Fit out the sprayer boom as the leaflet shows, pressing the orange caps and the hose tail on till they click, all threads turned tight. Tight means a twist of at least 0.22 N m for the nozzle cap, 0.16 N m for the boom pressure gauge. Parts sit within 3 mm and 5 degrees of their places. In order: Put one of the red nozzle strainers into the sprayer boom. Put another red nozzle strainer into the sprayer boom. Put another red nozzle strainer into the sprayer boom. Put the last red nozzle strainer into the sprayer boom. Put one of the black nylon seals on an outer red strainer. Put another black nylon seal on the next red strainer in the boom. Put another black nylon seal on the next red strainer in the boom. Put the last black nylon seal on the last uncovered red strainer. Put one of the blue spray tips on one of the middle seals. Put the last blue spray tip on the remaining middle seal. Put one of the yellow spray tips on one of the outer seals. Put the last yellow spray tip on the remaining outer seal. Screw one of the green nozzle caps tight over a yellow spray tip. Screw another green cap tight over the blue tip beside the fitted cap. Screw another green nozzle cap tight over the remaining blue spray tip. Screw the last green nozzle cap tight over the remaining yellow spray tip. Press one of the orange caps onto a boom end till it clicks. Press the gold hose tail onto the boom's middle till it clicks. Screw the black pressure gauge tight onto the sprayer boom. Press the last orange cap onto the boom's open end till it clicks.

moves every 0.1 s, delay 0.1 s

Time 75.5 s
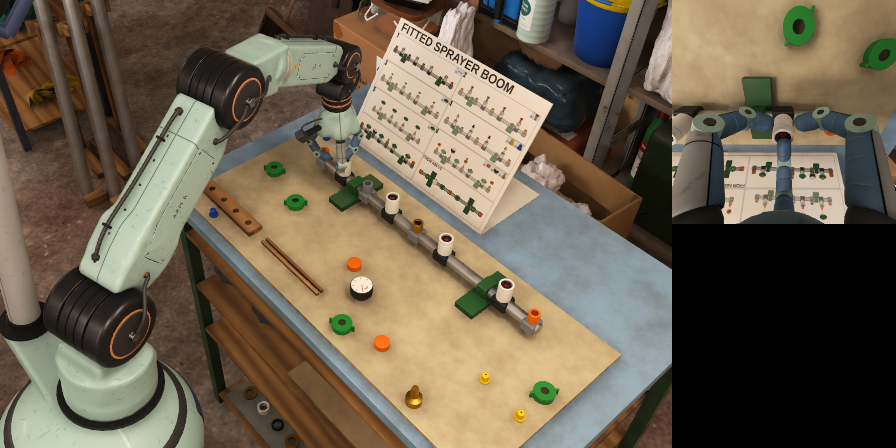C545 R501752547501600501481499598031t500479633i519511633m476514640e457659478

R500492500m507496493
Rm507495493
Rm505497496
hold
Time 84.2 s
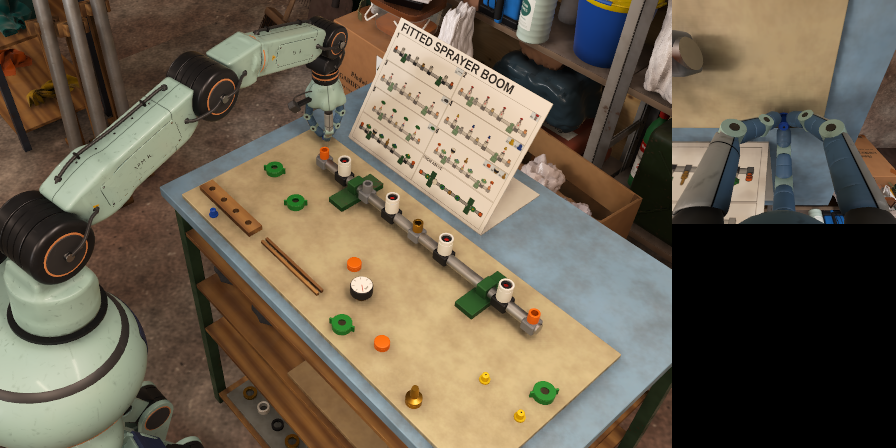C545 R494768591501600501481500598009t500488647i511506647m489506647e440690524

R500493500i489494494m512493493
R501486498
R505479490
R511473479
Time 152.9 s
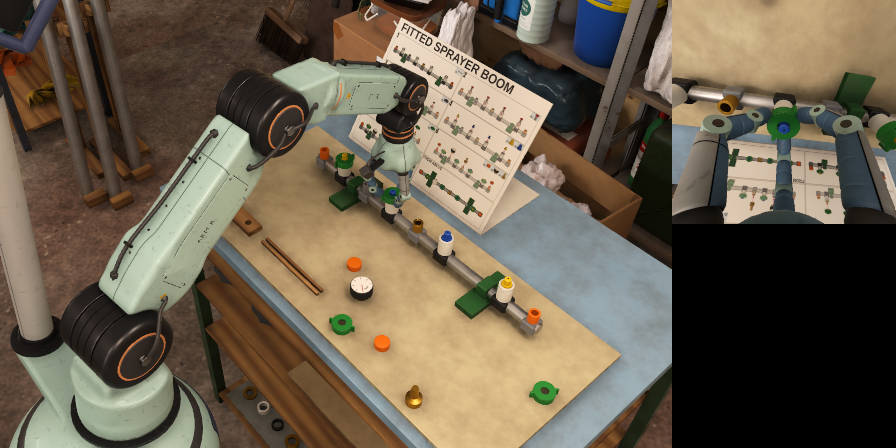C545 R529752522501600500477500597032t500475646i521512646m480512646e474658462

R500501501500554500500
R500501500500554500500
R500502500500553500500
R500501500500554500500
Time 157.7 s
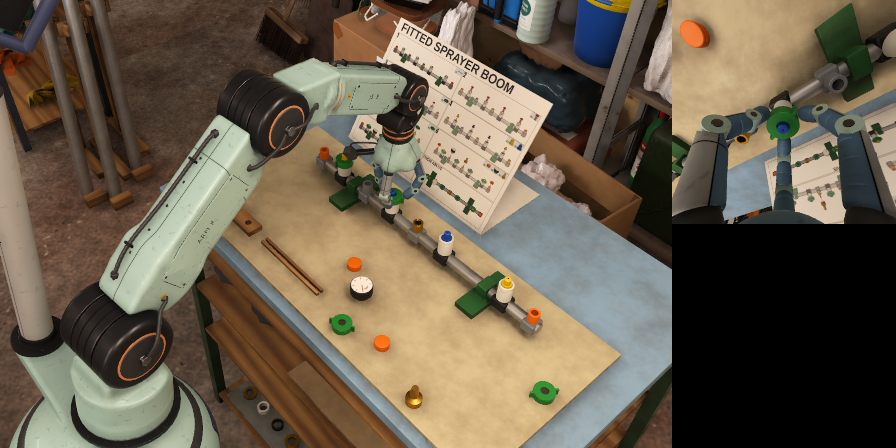C545 R530752522501600500539499592037t500474647i523513647m477513647e474658462

Ri498499500m505497500
Rt500507497i494497497m506496497
Rt500513496i488493494m511493494
R500500500500502500500m511494494
R500500500500511500500
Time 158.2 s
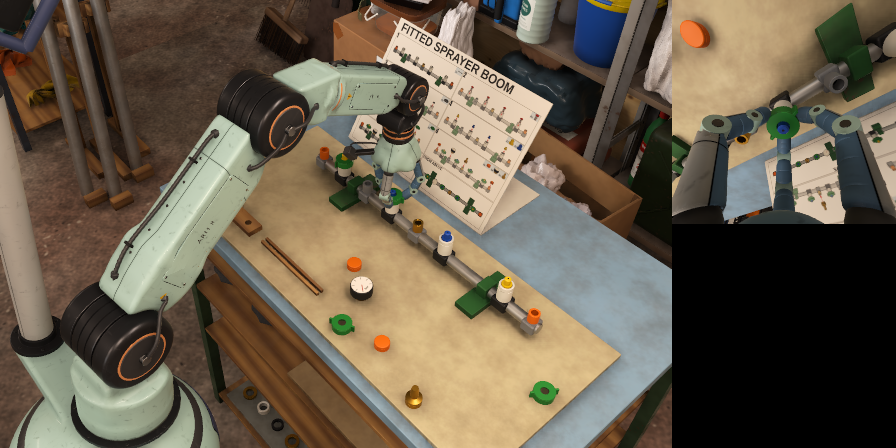C545 R530752522501600500539499592032t500475646i521512646m480512647e474658462

R500500500500524500500i488493495m511493495
R500500500500538500500
R500500500500547500500t500512496m512492494
R500500500500552500500i487492494m513491493
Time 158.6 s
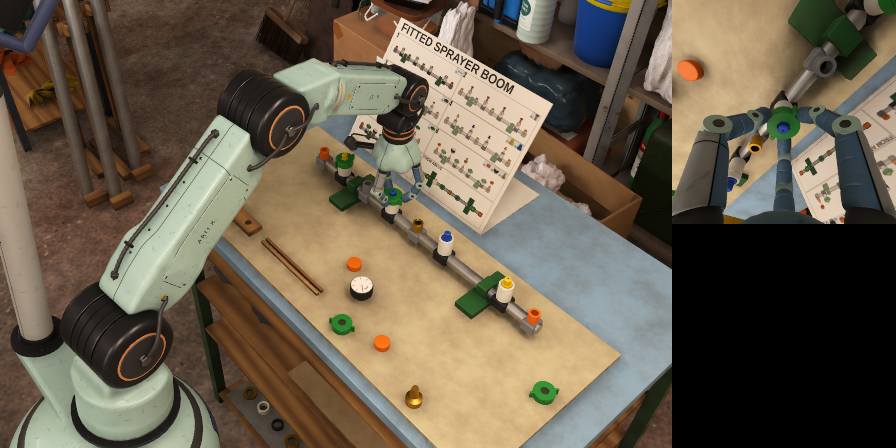C545 R530752522501600500574499567032t500475646i521512646m480512647e474658462

R500500500500553500500t500514495i485491493m514490492
R500500500500553500500i484490492m516489492
R500500500500553500500
R500500500500553500500
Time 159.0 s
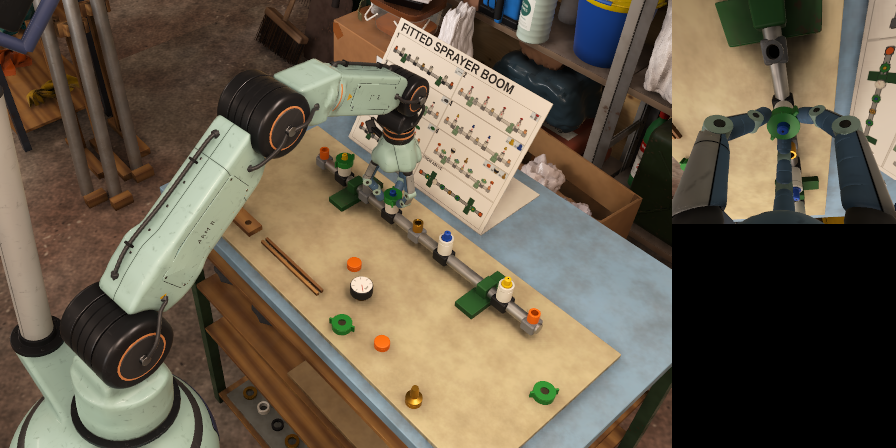C545 R530752522501600500600499494032t500476646i521512646m480512646e475659462

R500500500500553499500
R499500500500553499500
R499500500500553500500
R499500500500553500500
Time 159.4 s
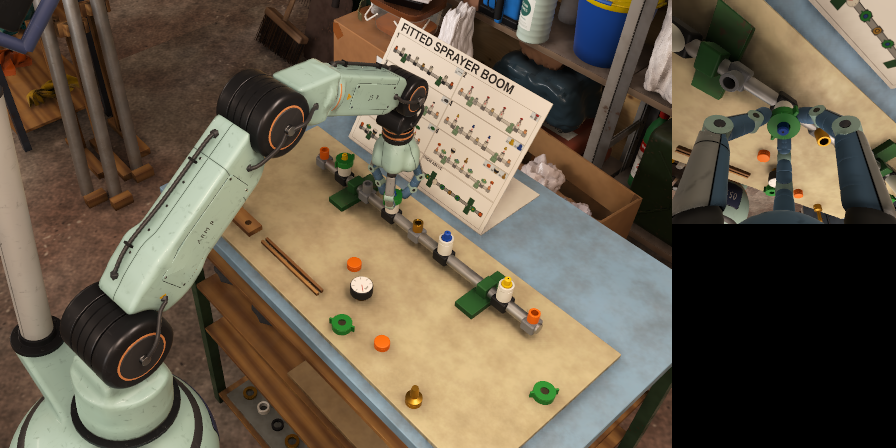C545 R529752522501600500566500425032t500476646i521512646m480512647e474658462

R499500500500553500500
R499500500500553500500
R499500500500551500500
R499500500500542500500
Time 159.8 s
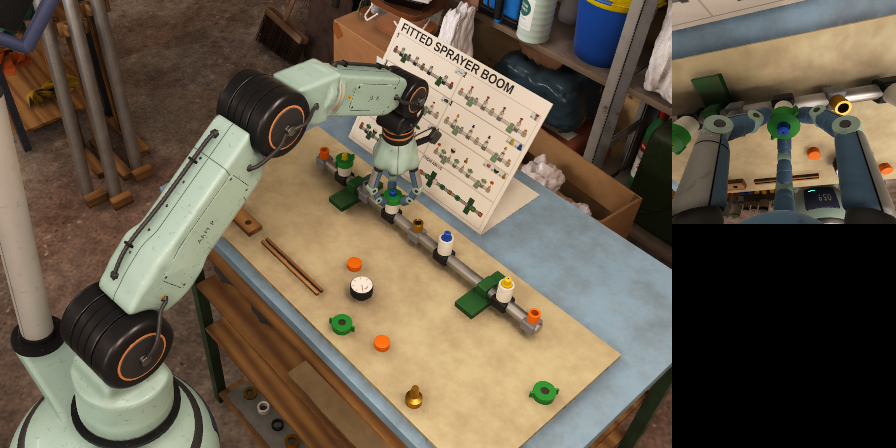C545 R529752522501600501492501400032t500476646i521512646m480512647e474658462

R499500500500531500500
R500500500499517500500
hold
hold
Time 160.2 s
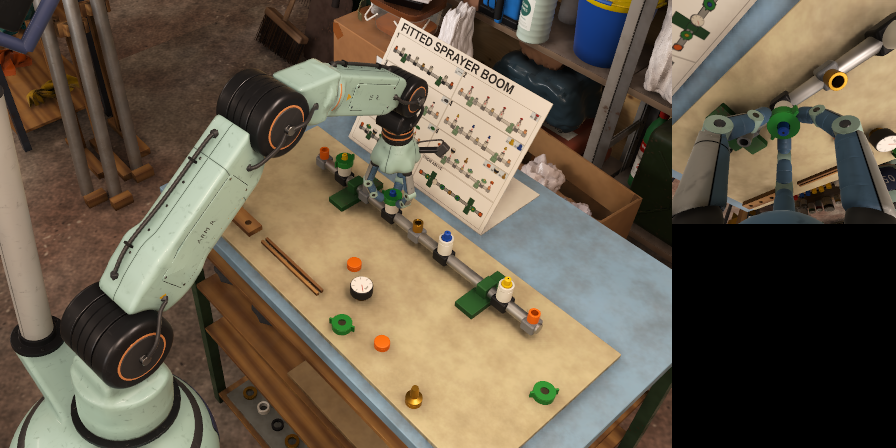C545 R529752522501600500456501410032t500476647i521511646m480512646e474658462

R499500500500499500500t500511496i488493494m512492494
R499500500500498500500t500504499i496497498m504497498
R500500500500497500500t500499500i501500500m499501500
R500500500500495500500t500497500i502501500m497502500
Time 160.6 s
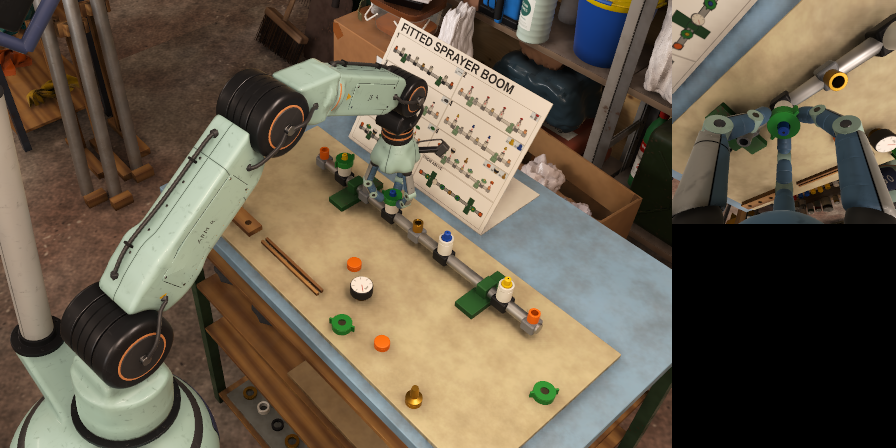C545 R529752522501600500457501410033t500475647i522512646m480512647e474658462

R500500500500492500500t500495500i504502500m496503500
R500500500500485500500t500489500i510506500m490506500
R500500500500469500500t500492500m491505500
R501500500500454500500i508504500m494503500
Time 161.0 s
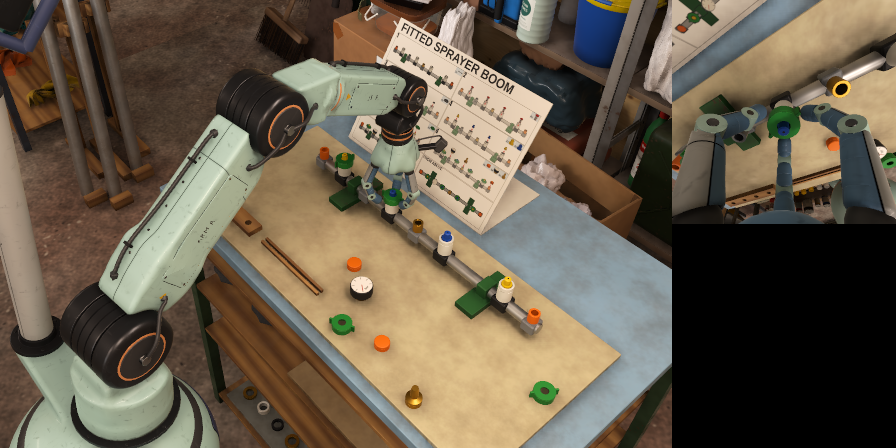C545 R529752522501600500469501405044t500469647i526515646m475515647e474658462

R501500500500448500500i502501500
R501500500500446500500i499500500
R500500500500446500500i498499500
R500500500500446500500
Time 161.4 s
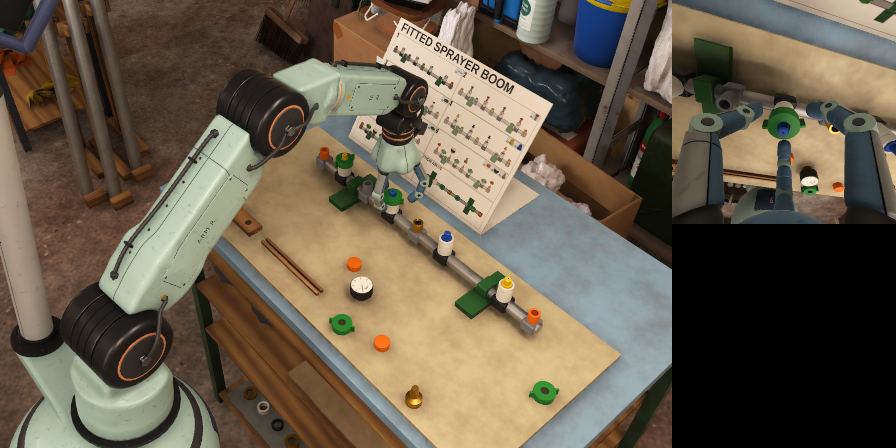C545 R529752522501600500551500414056t500464647i532518647m469518647e474658462

R501500500500446500500
R501500500500446500500
R500500500500445500500
R500500501500445500500
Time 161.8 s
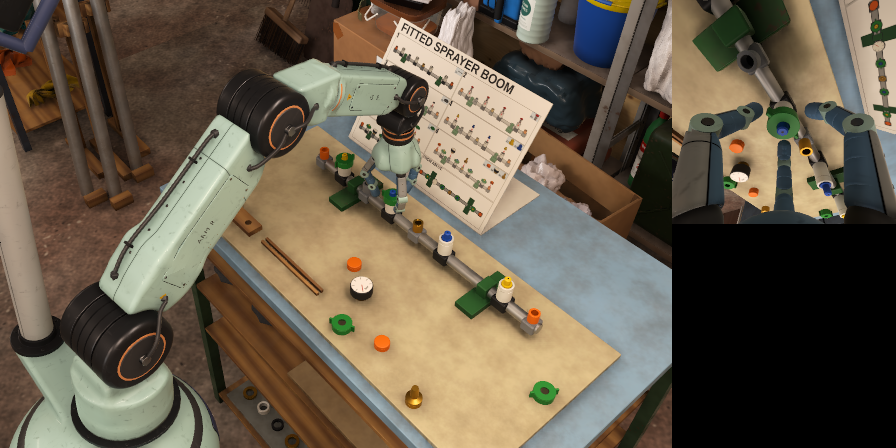C545 R530752522501600500598499478055t500464647i531518647m469518647e474658462

R500500501500445500500
R500500501500446500500
R500500500500446500500
R500500500500445500500
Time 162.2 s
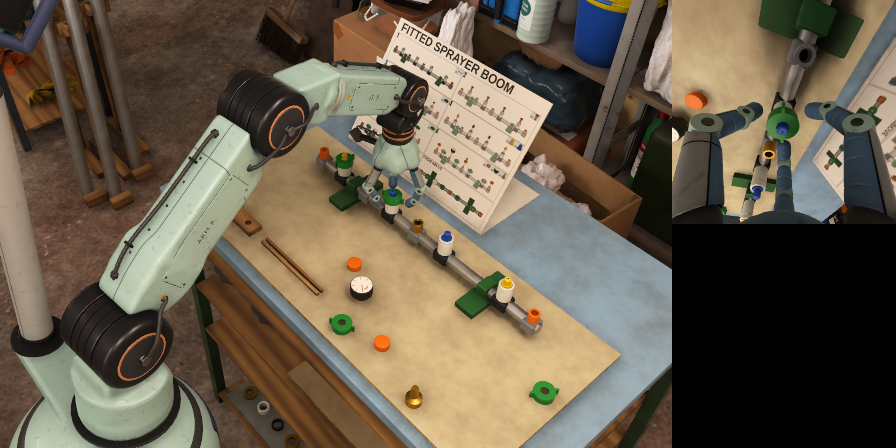C545 R530752522501600501582499557055t500464647i531518647m469518647e474658462

R500500500500445500500
R500500501500446500500
R499500501499446500500
R499500500499446500500
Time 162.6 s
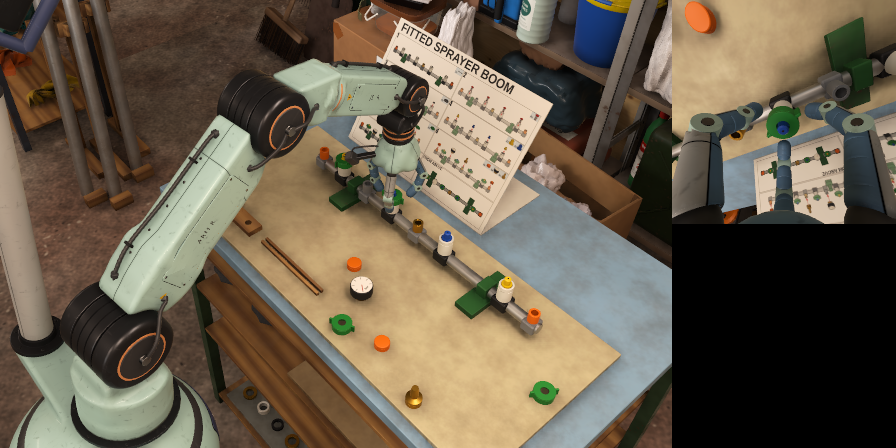C545 R530752522501600501524499597055t500464647i531518647m469518647e474659462

R499500500500445500500
R500500500500445500500
R500500500500446500500
R499500500500446500500
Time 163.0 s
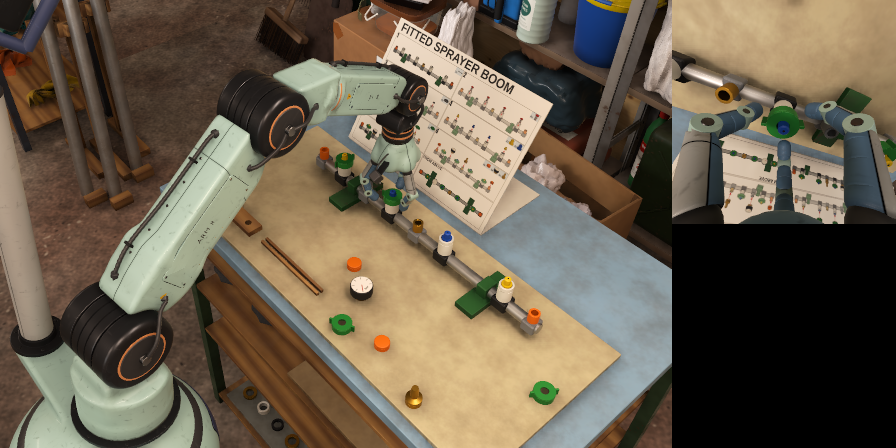C545 R529752522501600500437500578055t500464647i531518647m469518647e474659462

R499500500500446500500
R499500499500447500500
R500500499500456500500
R500500500500467500500t500506500i496498500m505497500
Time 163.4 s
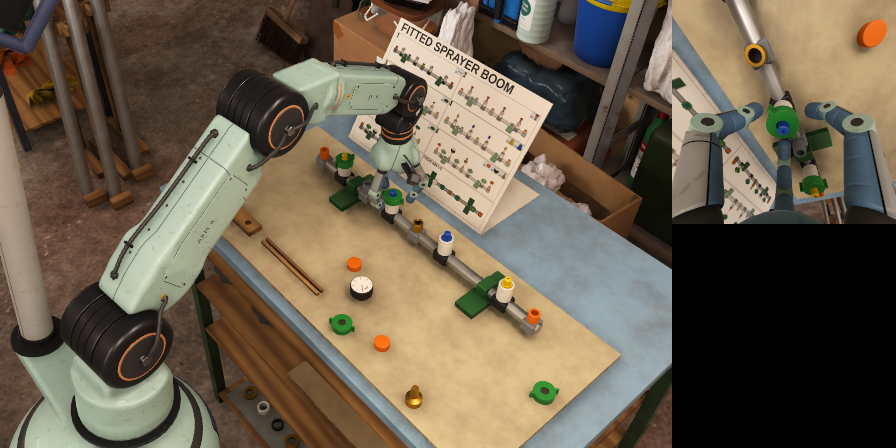C545 R529752522501600500402501518055t500464647i531518647m469518647e474658462

R500500500500482500500
Rt500506500i496497500
Rt500506500i496497500m505497500
Rt500506500i496497500m505497500
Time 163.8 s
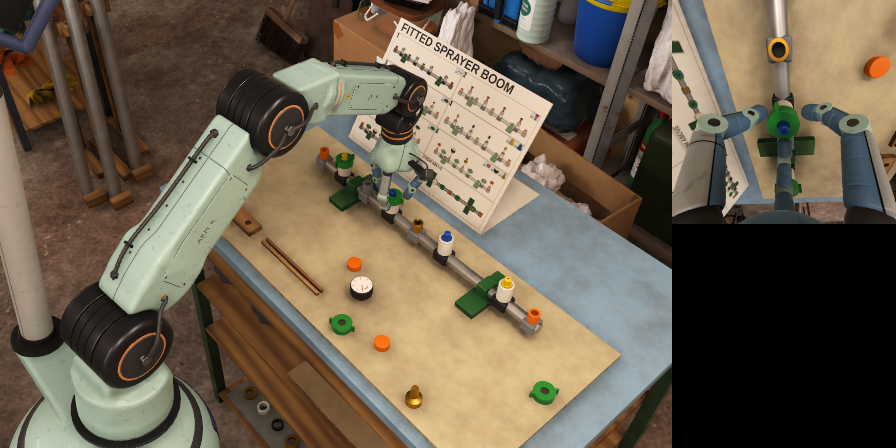C545 R529752522501600500401501487044t500471647i527515647m474515647e474658462

Rt500506500i496498500
Rt500501500i496498500
Rt500500499i496498500m500500499
Ri498499500
Rt500510496i492495496m510494496
Rt500518494i484491492m519490492
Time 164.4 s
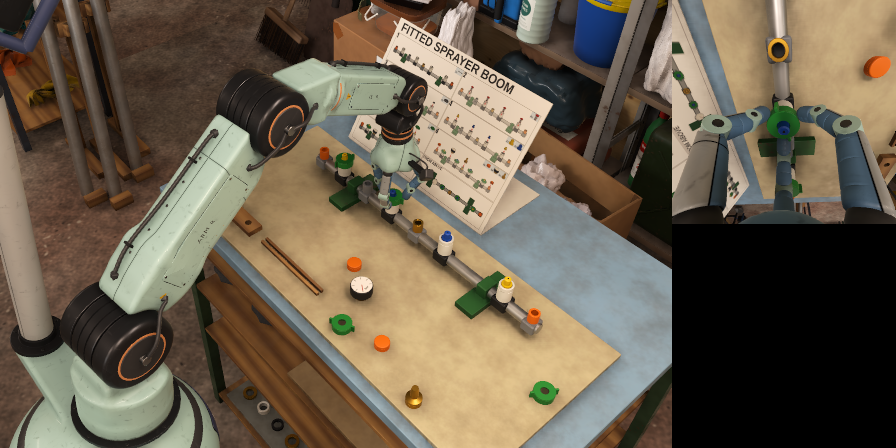C545 R529752522501600500401501488037t500473647i522512647m477513647e474658462

Rt500517494i483491492m518490492
R499500500500501500500t500518493i481489491m518491492
R499500500500511500500t500519492i479487489m520489490
R499499500500524500500t500521490i477486486m522488488
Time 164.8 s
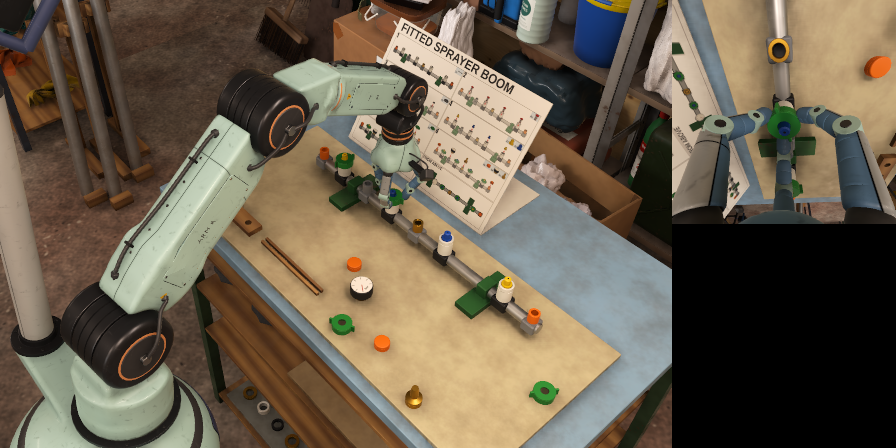C545 R529753522501600500401501488031t500476647i521512646m480511645e474658462

R499500500500537500500m521488488
R500500500500547500500i477487487
R500499500500551500500
R499499501500553500500
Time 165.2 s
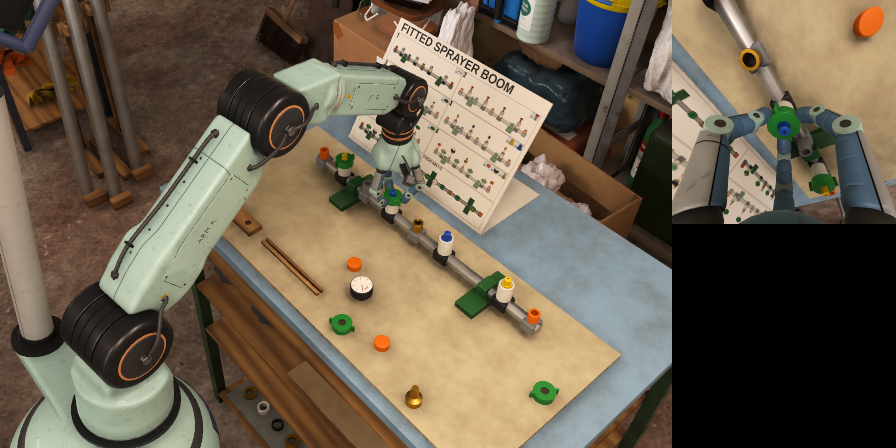C545 R529753522501600500407501538031t500476646i521511646m481511645e474659462

R499500501500552500500
R500500500500551500500
R500499500500552500500
R500499501500552500500
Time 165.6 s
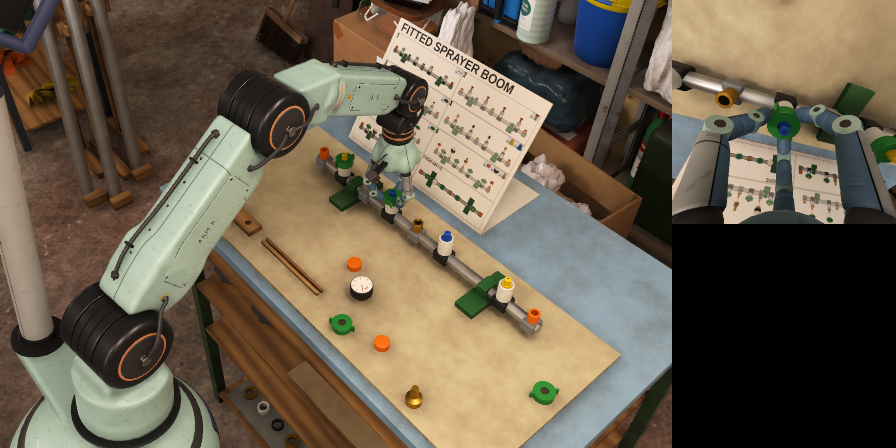C545 R530753522501600500461500592031t500476646i521511646m481511645e474659462

R500500501500552500500
R500500501501552500500
R500499501501551500500
R500499501500551500500
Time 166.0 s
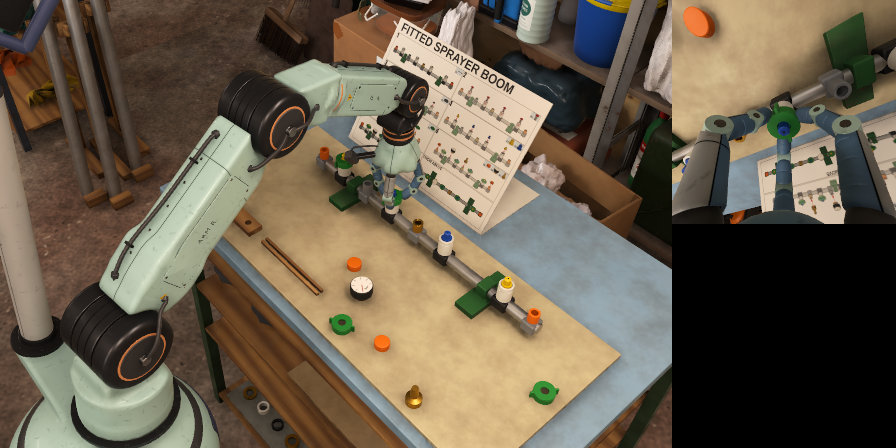C545 R530753522501600500529500596031t500476646i521511646m481511645e475659462

R500500501500552500500
R500500500500552500500
R500499500500551500500
R500500500500552500500
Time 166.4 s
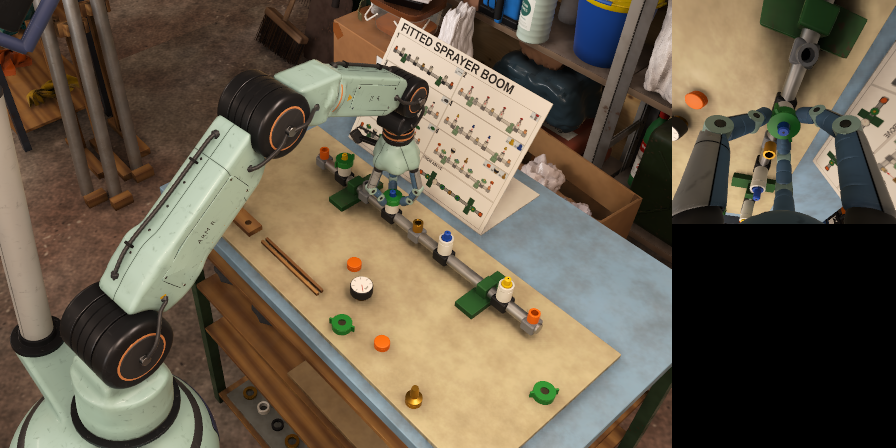C545 R530753522501600500592499540031t500476646i521512646m481511646e475659462

R500500500500552500500
R500499500500552500500
R500499500500552500500i477486487m520487489
R500499500500552500500
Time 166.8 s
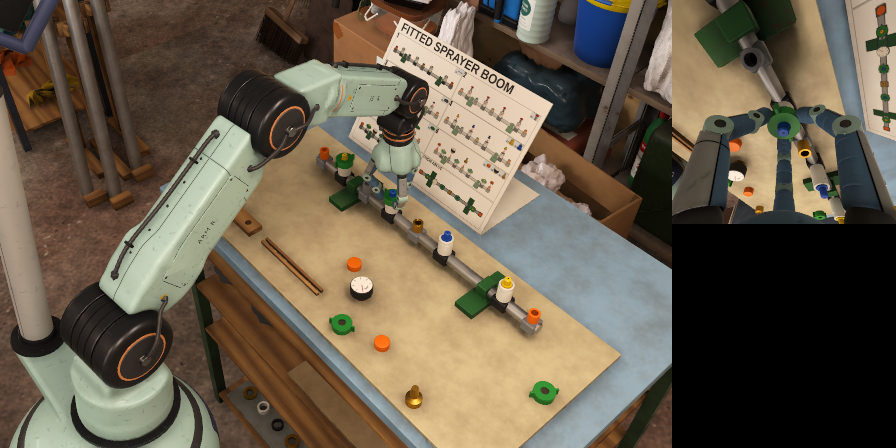C545 R529753521500600500593500464031t500476646i521511646m481512646e475659462

R500499500500552499500
R500499500500551499500
R500499500500544500500t500520491i475488486m518485489
R501499500500536500500i473490486m516482490
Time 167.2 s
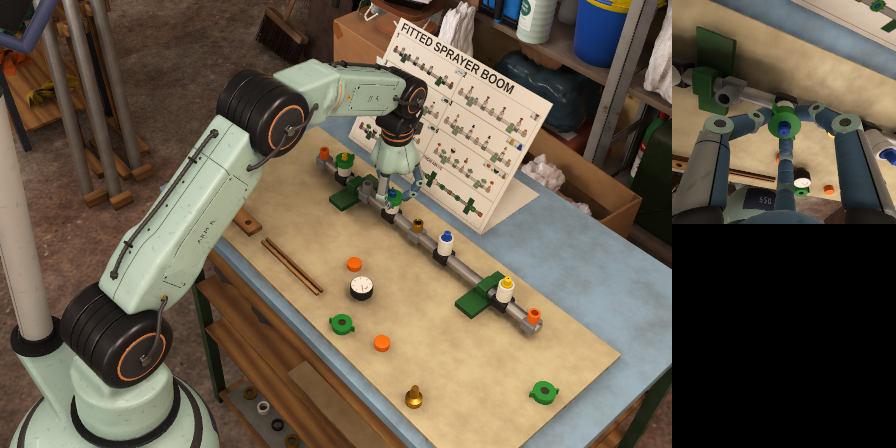C545 R529753521501600500542500409031t500476646i524509646m483514645e474658462

R502499500500528500500i471493486m512480490
R500499500500519500500i471497486m512476489
R501499500500511499500
Rt501520491i468499486m511476489
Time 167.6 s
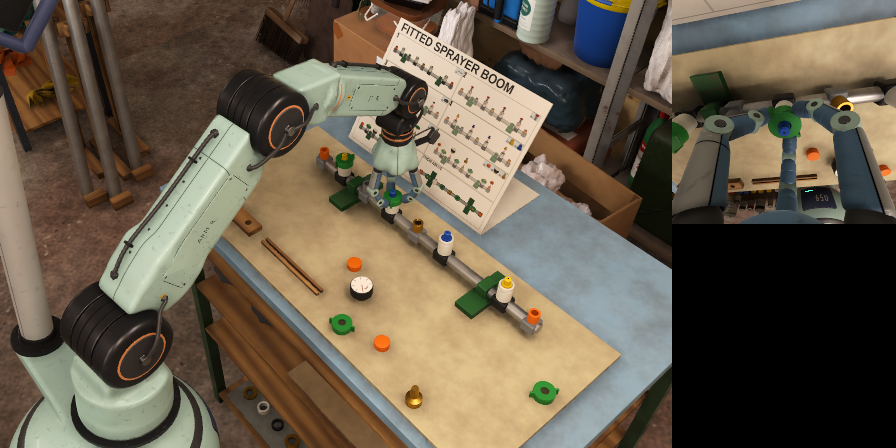C545 R529753522500600500502500400032t500477646i526504646m485516645e474658462

R502499499500502500500t501520491i467500486m511475489
hold
R501499499500500500500t501515493i475496489m512484491
R501499499500493500500t500505498i492499498m504494498
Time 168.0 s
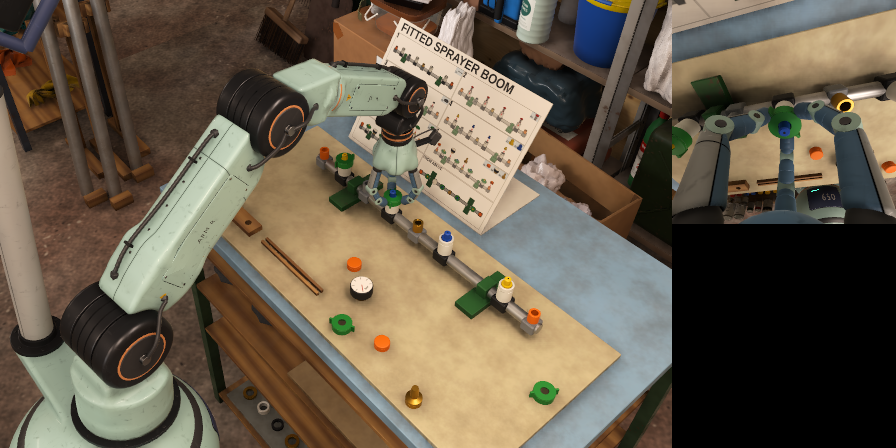C545 R529753522501600500499500400031t500477646i524507646m483514646e474658462

R501499499500488500500t500499500i501500500m499501500
R501499499500491500500t500497500i503501500m498501500
Rt500496500i505502500m497502500
Rt500489500i508509500m489504500
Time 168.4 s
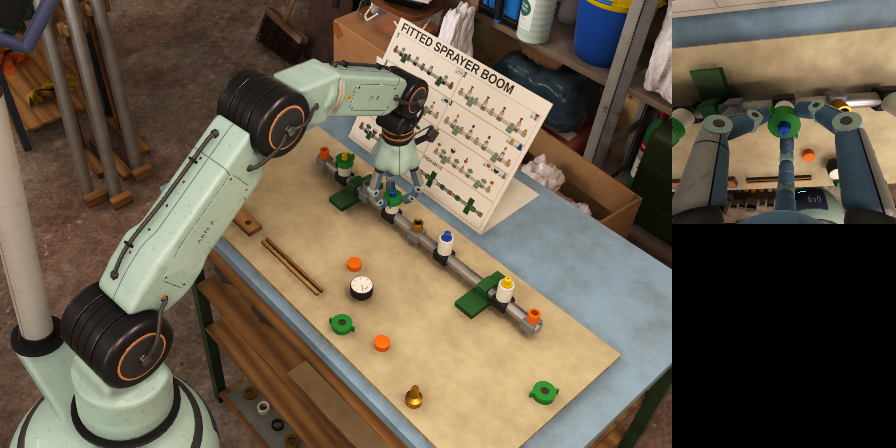C545 R529753522500600500511500401036t500474647i526507646m481516646e474658462

Ri504508500m489503500
Rt500494500i502507500
Ri499504500m497500500
R500499500m499499500
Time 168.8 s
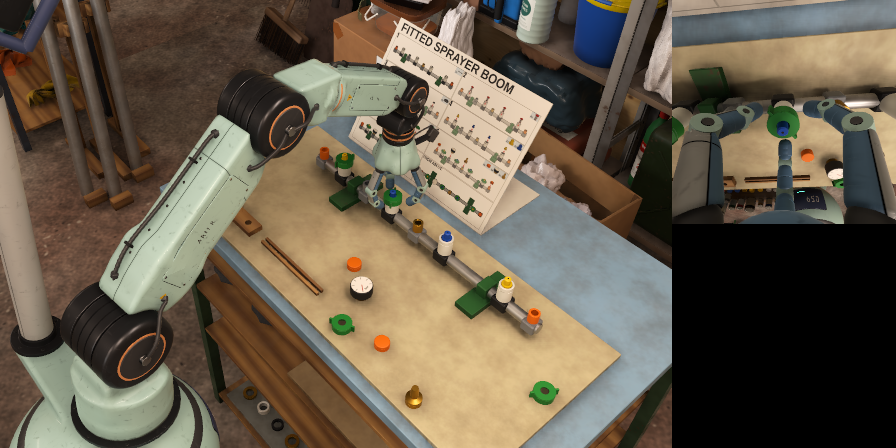C545 R529753521501600500512500401055t500464647i532515646m470519646e474658462

R500489500
R499479498
R494479486
R490485472500498500500t500501500
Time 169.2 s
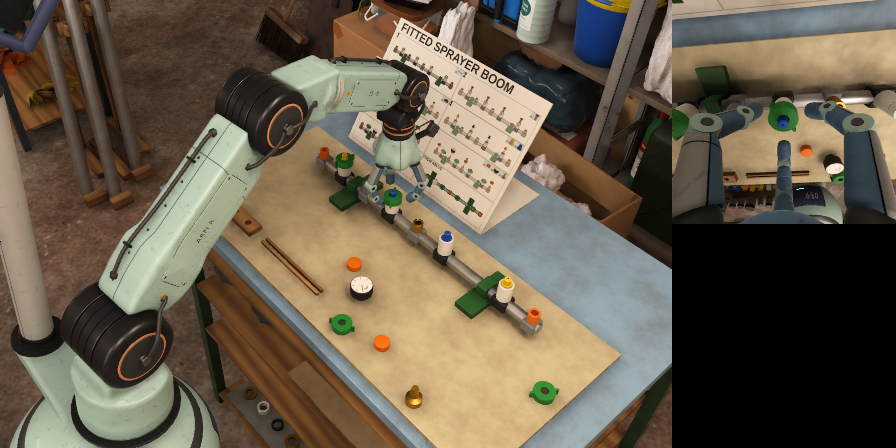C545 R529748521501600500512500401055t500464647i531517646m469518646e473656461

R487491463500489500500t500506498i493496498m507496498
R485498459500477500500t500501500i499500500m501500500
R485503459500464500500t500507498i492495498m508495498
R485505459499455500500t500499501i502501501m498501501
